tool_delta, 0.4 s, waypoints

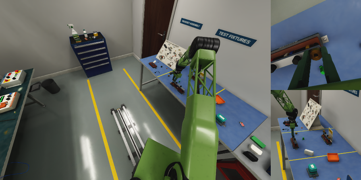R 496 830 866, -1 100 0, -35 0 94, 25. Base. Camera 892, 0 76 65, 100 0 0

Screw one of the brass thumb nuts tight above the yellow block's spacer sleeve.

R499501500500499577497 B500500500
